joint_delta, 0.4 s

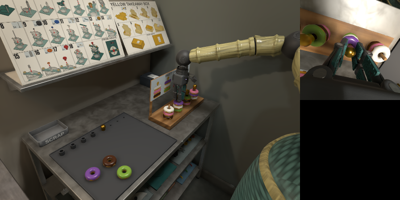R joints 128 37 48 95 -60 -73 21, 791 -218 124, 0 0 -100, -37 93 0, 23. Torso joints 456. Base. Camera 30 417 647, 75 -44 -49, -48 -87 4

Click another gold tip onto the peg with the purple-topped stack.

R499501500500499501495515 B500500500
